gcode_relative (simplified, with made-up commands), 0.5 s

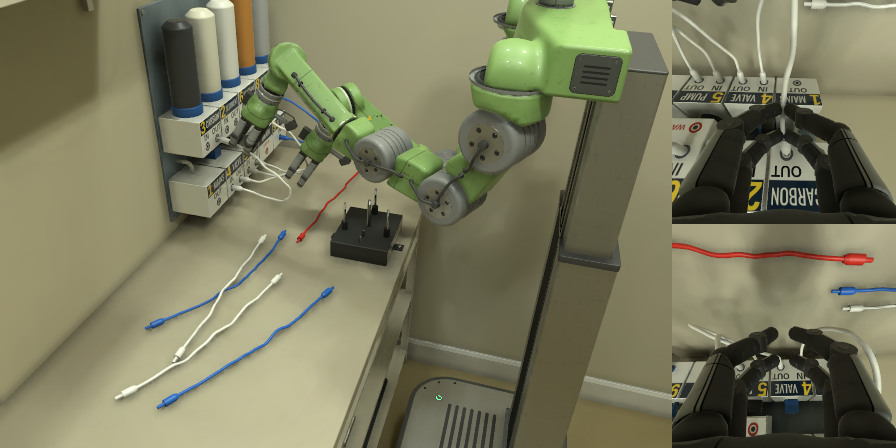R 579 -112 943, 50 1 -86, -1 100 0, 11, tips 18 -13 147, 18 13 146, -18 14 146, -18 -13 146. L 684 -24 1053, 49 0 -87, -1 100 0, 1, tips 18 7 146, 18 -10 147, -18 -7 147, -18 8 147. Base. Camera 58 1202 1691, 25 -81 -54, -95 -31 1

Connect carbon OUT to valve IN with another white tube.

T1 G91 G1 X-0.3 Y0.0 Z0.2 A0.0 B0.0 C0.0 S10.7
T2 G91 G1 X16.6 Y5.7 Z6.1 A0.0 B0.0 C0.0 S0.0
T2 M100 (ring) 0.0 0.4 0.9
